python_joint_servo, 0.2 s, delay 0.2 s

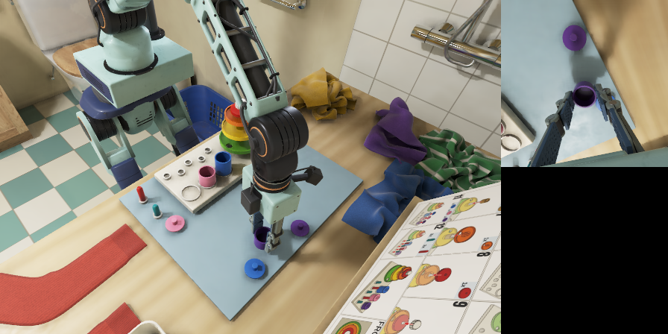R joints 2 53 -9 72 9 56 90, 640 -77 62, 0 1 -100, 98 -22 0, 40. Torso joints 364. Base. Camera 839 -351 634, -46 50 -74, 70 71 4
arm.servo_j([0.037, 0.918, -0.159, 1.258, 0.161, 0.974, 1.569])
arm.gripper.move(0.040)
torso.move(0.364)
base.move(0.000, 0.000, 0.000)

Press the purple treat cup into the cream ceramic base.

arm.servo_j([0.106, 0.703, -0.171, 1.620, 0.158, 0.836, 1.450])
arm.gripper.move(0.031)
